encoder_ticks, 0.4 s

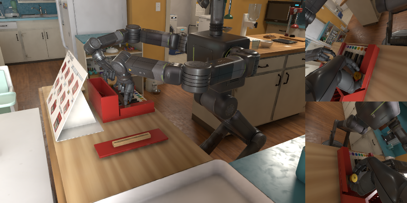R joints 104 47 -105 74 135 -93 -117, 480 -259 952, 11 10 -99, -76 65 -2, 30, tips 13 23 124, 24 68 125, 5 68 125, -10 40 59, -21 40 54. L joints 95 18 -89 77 118 -73 -73, 482 -22 952, 17 1 -99, 57 81 10, 27, tips 16 -25 124, 23 -67 125, 5 -68 125, -9 -40 58, -22 -41 52. Torso joints 262. Base. Camera 835 928 1416, -41 -81 -42, -89 45 1
3233,2578,848,2891,3579,995,715,30,13,23,124,24,68,125,5,68,125,-10,40,59,-21,40,54,3134,2250,1033,2923,3389,1213,1223,27,16,-25,124,23,-67,125,5,-68,125,-9,-40,58,-22,-41,52,262,0,0,2048

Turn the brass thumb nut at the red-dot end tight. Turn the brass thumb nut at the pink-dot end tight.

3240,2487,840,2847,3480,838,399,32,14,23,124,23,70,125,6,70,125,-10,40,64,-21,40,57,3209,2317,935,3100,3230,1449,1733,30,15,-24,124,23,-69,125,6,-69,125,-10,-41,63,-21,-39,56,262,0,0,2048
